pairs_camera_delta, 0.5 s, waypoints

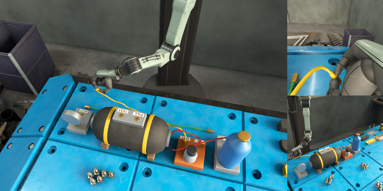R -246 -27 1227, -39 79 47, -79 -56 27, 3, tips 23 40 129, 24 70 131, 8 54 75, -14 52 67. Base. Camera 1790, -3 -60 -80

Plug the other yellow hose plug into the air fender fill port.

position x=+48 y=-13 z=-52 rotation rx=-17.8 ry=+1.1 rz=+8.9 grip=-3 thumb thumb_x=+3 thumb_y=+18 thumb_z=-9 index index_x=+3 index_y=-16 index_z=-10 middle middle_x=+0 middle_y=+0 middle_z=+1 ring ring_x=+0 ring_y=+1 ring_z=-1 | base forward=+0 left=+0 turn_left=+0.0
